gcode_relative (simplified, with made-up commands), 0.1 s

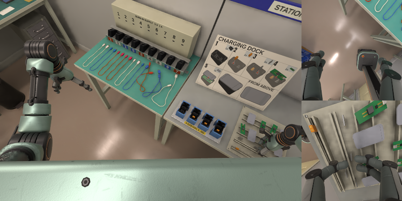R 265 -577 844, -1 0 -100, 71 -70 -1, 14, tips 0 -16 129, 12 13 130, -12 17 131. L 506 359 1050, 0 0 -100, 0 -100 0, 126, tips 0 75 145, 12 -74 147, -12 -74 147. Base. Camera 118 -3 1645, 47 -1 -88, -1 -100 0

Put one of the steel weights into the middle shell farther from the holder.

T1 G91 G1 X0.0 Y0.0 Z0.0 A0.0 B0.0 C0.0 S13.5
